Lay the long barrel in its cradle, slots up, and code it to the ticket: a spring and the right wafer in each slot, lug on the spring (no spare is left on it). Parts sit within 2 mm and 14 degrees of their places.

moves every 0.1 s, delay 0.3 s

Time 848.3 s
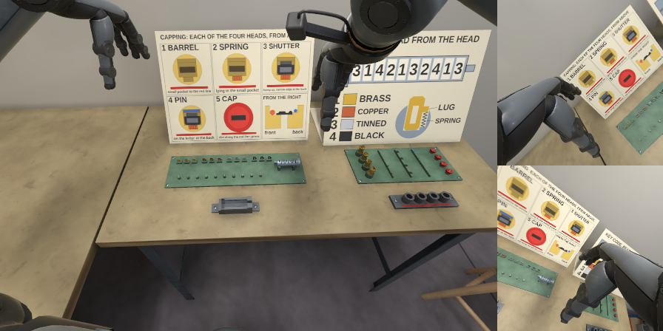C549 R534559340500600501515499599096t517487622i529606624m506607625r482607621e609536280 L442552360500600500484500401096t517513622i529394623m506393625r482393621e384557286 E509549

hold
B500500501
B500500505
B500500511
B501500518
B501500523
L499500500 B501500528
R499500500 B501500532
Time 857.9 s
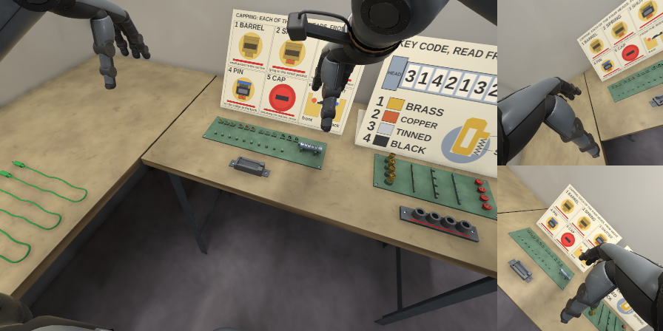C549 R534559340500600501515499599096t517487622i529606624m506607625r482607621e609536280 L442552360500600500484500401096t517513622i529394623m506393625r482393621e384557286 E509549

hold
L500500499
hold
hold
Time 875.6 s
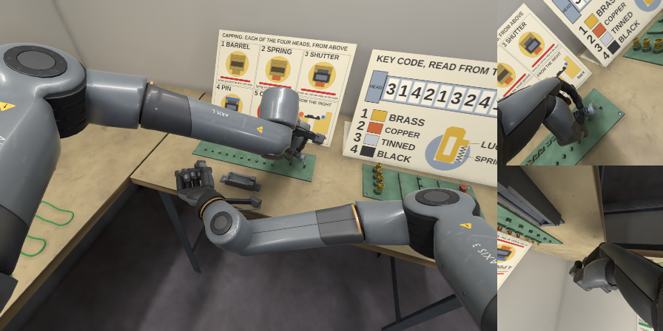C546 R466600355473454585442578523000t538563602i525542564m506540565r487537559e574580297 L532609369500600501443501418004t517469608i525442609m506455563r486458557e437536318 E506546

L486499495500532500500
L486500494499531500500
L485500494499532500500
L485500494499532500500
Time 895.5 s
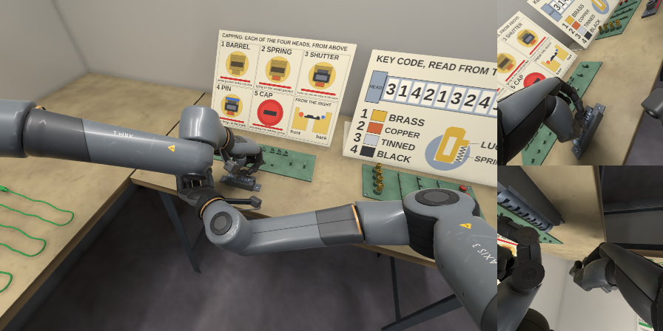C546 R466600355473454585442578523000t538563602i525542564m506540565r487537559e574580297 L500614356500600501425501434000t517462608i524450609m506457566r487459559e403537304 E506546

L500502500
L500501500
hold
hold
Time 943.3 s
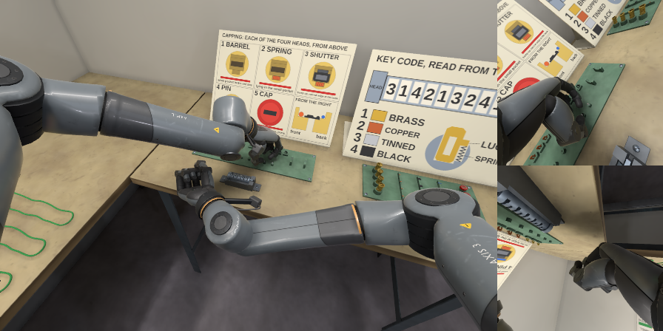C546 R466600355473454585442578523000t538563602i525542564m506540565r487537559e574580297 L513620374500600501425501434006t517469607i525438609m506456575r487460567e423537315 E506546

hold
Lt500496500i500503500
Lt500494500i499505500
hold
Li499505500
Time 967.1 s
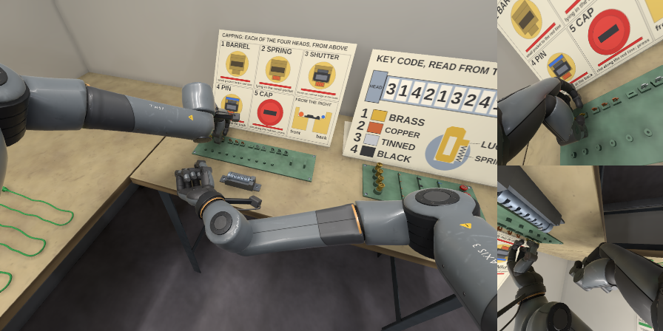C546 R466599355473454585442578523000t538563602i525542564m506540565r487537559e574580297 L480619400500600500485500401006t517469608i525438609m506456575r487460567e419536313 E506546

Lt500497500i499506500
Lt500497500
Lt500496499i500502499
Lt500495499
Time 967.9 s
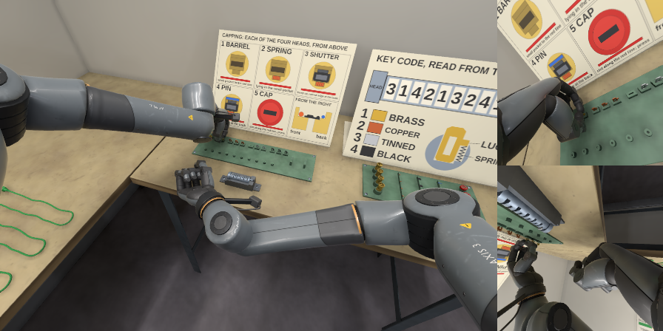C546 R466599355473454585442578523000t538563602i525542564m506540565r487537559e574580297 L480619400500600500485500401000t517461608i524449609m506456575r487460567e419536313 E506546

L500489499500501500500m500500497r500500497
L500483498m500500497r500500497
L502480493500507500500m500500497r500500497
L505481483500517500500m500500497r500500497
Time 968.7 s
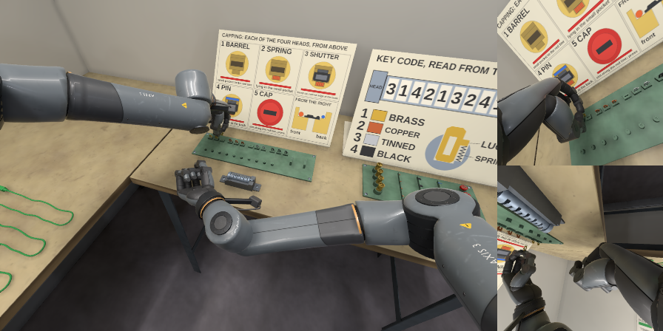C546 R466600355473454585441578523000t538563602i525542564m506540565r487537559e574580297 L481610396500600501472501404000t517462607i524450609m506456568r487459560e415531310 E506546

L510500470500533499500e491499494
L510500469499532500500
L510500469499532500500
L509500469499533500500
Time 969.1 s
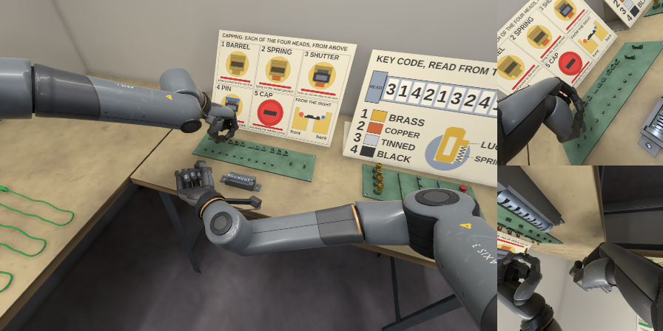C546 R466600355473454584441578523000t538563602i525542564m506540565r487537559e574580297 L484609383500600501432500427000t517462607i524450609m506455566r487458559e409527306 E506546

L509500469499533500500
L510500468499533500500
L509502472499529500500e503512505
L507505478499523500500e505507505
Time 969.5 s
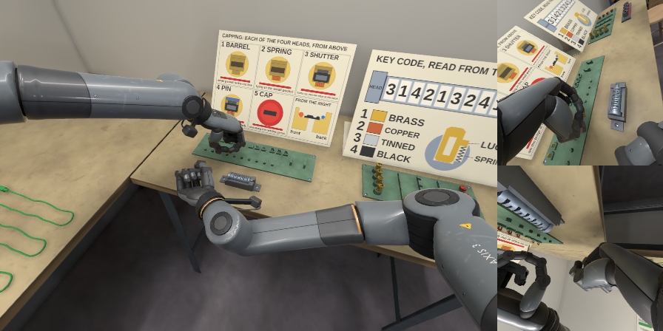C546 R466600355473454585442578523000t538563602i525542564m506540565r487537559e574580297 L488609370500600501405500467000t517462607i524450609m506455566r487458559e405531304 E506546

L504506485499516500500
L502505493
hold
L500501500499500500500
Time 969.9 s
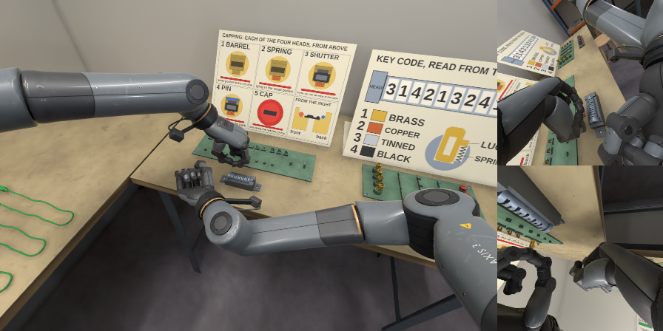C546 R466600355473454585442578523000t538563602i525542564m506540565r487537559e574580297 L491609358500600501400500510000t517462607i524450609m506455566r487458559e405536306 E506546

L500500500
hold
hold
L500502500
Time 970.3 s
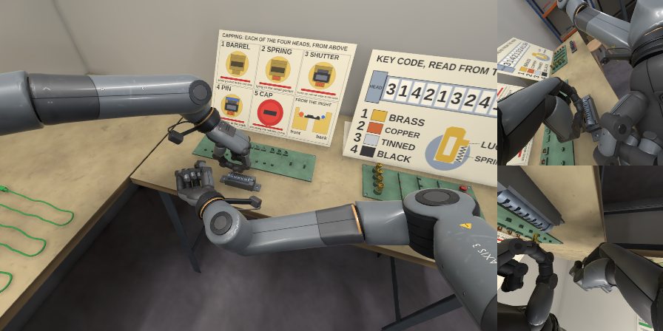C546 R466600355473454585442578523000t538563602i525542564m506540565r487537559e574580297 L492611356500600500401500516000t517462607i524450609m506455566r487458559e406537306 E506546

L501505499
L501506499
L500504500
L500503500
L500503500
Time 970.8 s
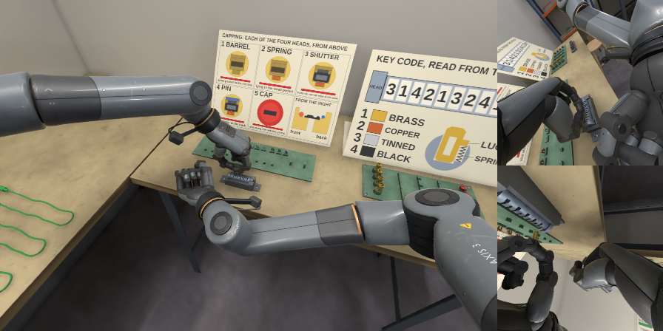C546 R466600355473454585442578523000t538563602i525542564m506540565r487537559e574580297 L492611356500600500401500516000t517462607i524450609m506455566r487458559e406538306 E506546

hold
hold
hold
L500502500
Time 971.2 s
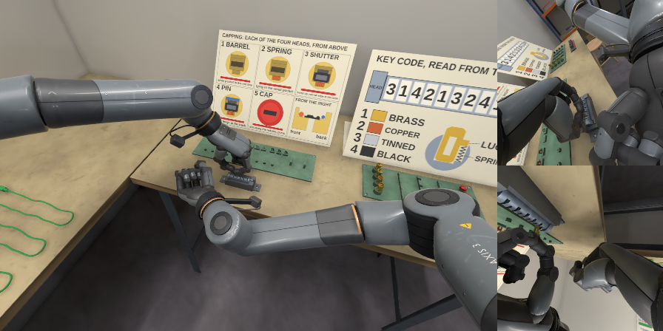C546 R466600355473454585442578523000t538563602i525542564m506540565r487537559e574580297 L492613356500600500401500516000t517462607i524450609m506455566r487458559e406538307 E506546

L500504500
L500504500
L500503500t501497499i500503498
Lt500499500i500501500
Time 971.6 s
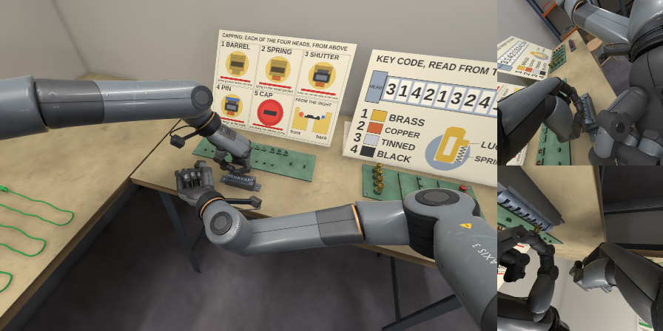C546 R466600355473454585442578523000t538563602i525542564m506540565r487537559e574580297 L492614356500600500401500516000t517462607i524450609m506455566r487458559e406539307 E506546

Lt500501500i500499500
Lt500504500i500494500m500500502r500501502
Lt500509500i501489500m500501505r500501505
Lt501507500i501490500m500500506r500501505
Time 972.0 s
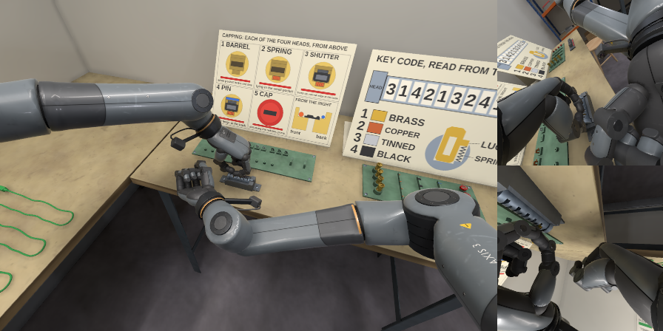C546 R466600355473454585442578523000t538563602i525542564m506540565r487537559e574580297 L492615356500600500401500516000t517462607i524450609m506455566r487458559e406539307 E506546

Lt501503500m500500505r500501505
Lm500500504
Lr500500502
L501497501501499500500
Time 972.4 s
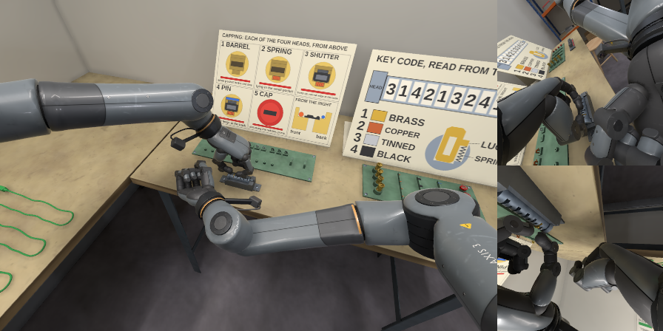C546 R466600355473454585442578523000t538563602i525542564m506540565r487537559e574580297 L492615356500600500401500516004t517469607i525440609m506456571r487459563e406539307 E506546

L502494502500496500500
L507493507500489500500
L512495512500481500500
L515497516500476500500e509485503
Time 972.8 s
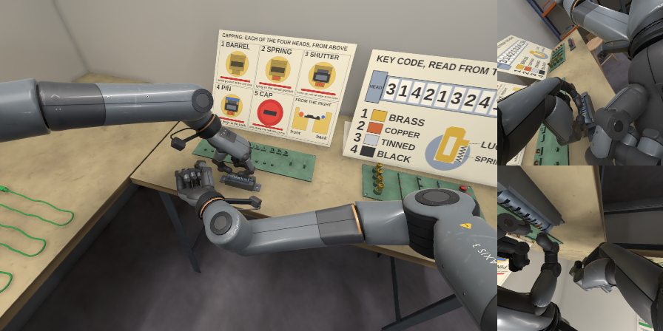C546 R466600355473454585442578523000t538563602i525542564m506540565r487537559e574580297 L492615357500600501401500515006t518469607i525438609m506456575r487460566e406539307 E506546

L515500517500474500500e513481504
L515501517500474500500
L515501517501474500500
L516501517501473500500
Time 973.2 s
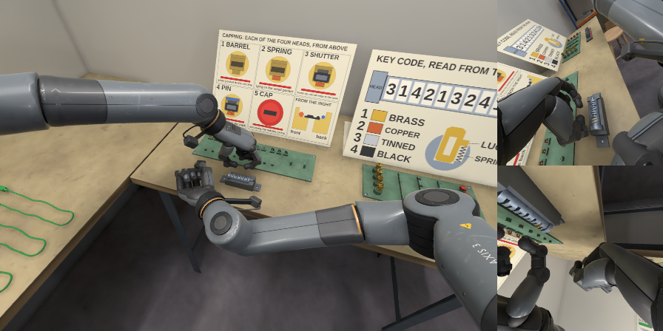C546 R466600355473454585442578523000t538563602i525542564m506540565r487537559e574580297 L497613361500600500401500490005t518469607i525438609m506456575r487460566e409535308 E506546

L516501516500474500500
L516501516500474500500
L515501517501474500500
L515501518502473500500
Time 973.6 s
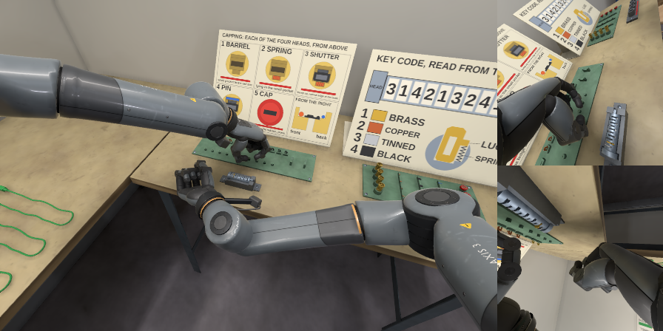C546 R466599355473454585442578523000t538563602i525542564m506540565r487537559e574580297 L504613369500600500412500452005t518469607i525438609m506456575r487460566e417526310 E506546

L516501518501473499500
L516501517501474499500e524510510
L516502517501474500500
L515505516501475500500
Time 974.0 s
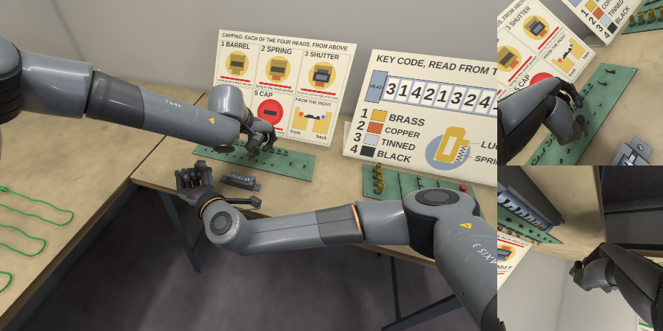C546 R466599355473454585442578523000t538563602i525542564m506540565r487537559e574580297 L510613376500600500438500422005t518469607i525438609m506456575r487460566e425528313 E506546

L513509514501478500500
L508511509501486501500
L503511504
L500507501500499500500
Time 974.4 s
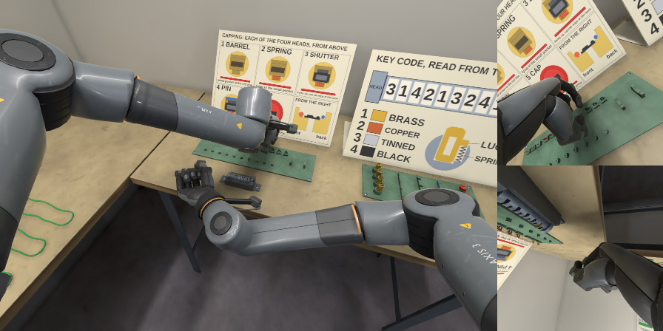C546 R466600355473454585441578523000t538563602i525542564m506540565r487537559e574580297 L517615383501600500472500404005t518469607i525438609m506456575r487460566e436533317 E506546

L500503500
hold
hold
hold
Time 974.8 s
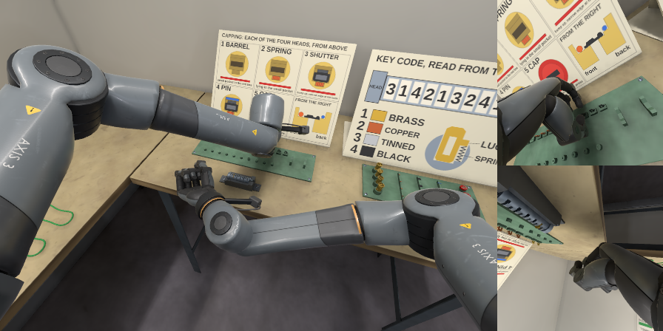C546 R466600355473454585441578523000t538563602i525542564m506540565r487537559e574580297 L519619386500600500485500401005t518469607i525438609m506456575r487460566e441537319 E506546

Lt500495500i500505500
hold
Li500505500
Lt500497500i500505500
Li500505500
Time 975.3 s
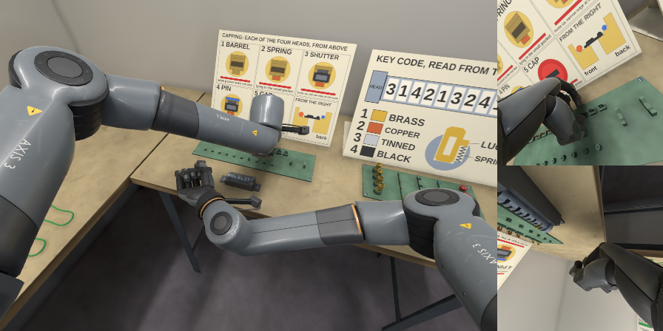C546 R466600355473454585442578523000t538563602i525542564m506540565r487537559e574580297 L519619386500600500485500401004t518468607i525439609m506456575r487460566e442537319 E506546

Lt500497500i500505500
Lt500497500
Lt500496500
Lt500496500
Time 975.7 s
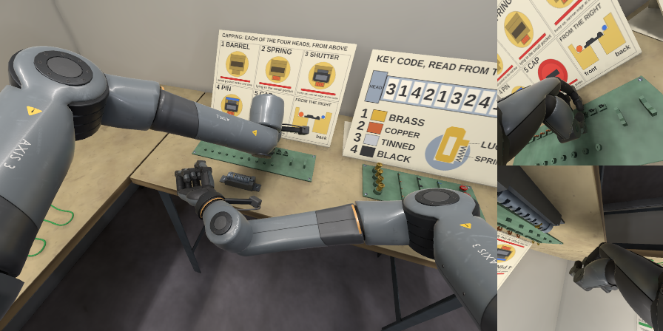C546 R466600355473454585442578523000t538563602i525542564m506540565r487537559e574580297 L519619386500600500485500401000t518463608i525446609m506456575r487460566e442537319 E506546

Lt500498499i500503498m500500499
Lm500500497r500500498
Lt501497498i500506497r500500497
L500498500m500500497r500500497
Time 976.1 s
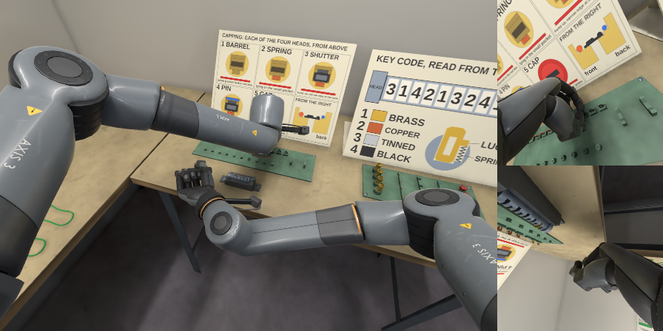C546 R466600355473454585442578523000t538563602i525542564m506540565r487537559e574580297 L519619386500600500485500401000t517460608i524448610m506456575r487460566e442537319 E506546

L500494500m500500497r500500497
L500489499500499500500m500500497r500500497
L499484499m500500497r500500497e499488498
L495481495500493500500m500500497r500499498e498485497
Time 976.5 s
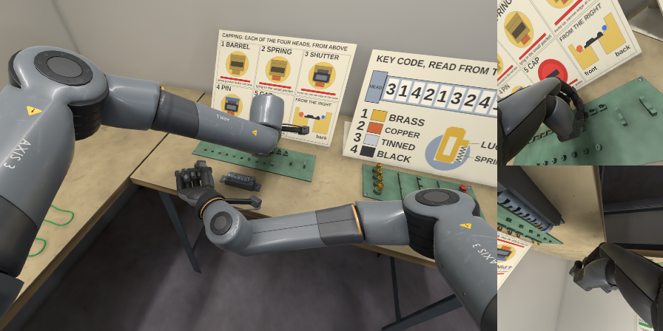C546 R466600355473454585442578523000t538563602i525542564m506540565r487537559e574580297 L519619386500600500485500401000t517461608i524450609m506456572r487460564e442537319 E506546

L490480488500483500500r500499498e497483496
L485485482500475500500r500499499
L482493479500470501500m500500499
L481499477499468501500
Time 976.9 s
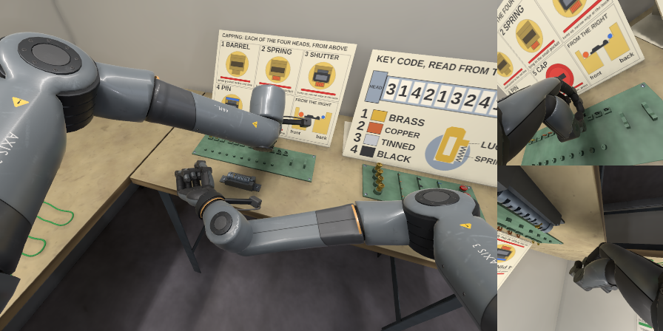C546 R466600355473454585441578523000t538563602i525542564m506540565r487537559e574580297 L519612385501600501489501401000t517461608i524450609m506456568r487459560e441532318 E506546

L482500478500468500500e506494499
L481500478500467501500
L481501477499467501500
L481500477499468501500
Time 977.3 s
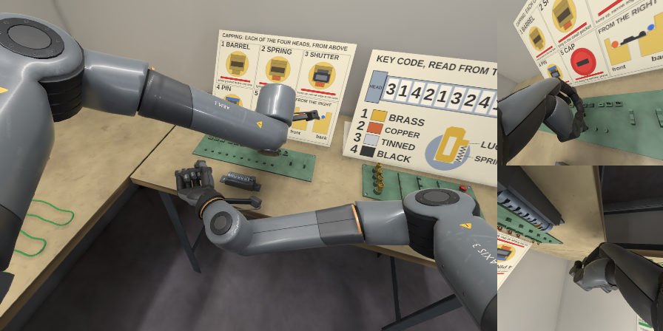C546 R466600355473454584442578523000t538563602i525542564m506540565r487537559e574580297 L511608377501600501531500405000t517461608i524450609m506456566r487459559e440528317 E506546

L481501477499468501500e504500500
L481501477500467500500e503499500
L481500477500467501500
L483502480499471501500
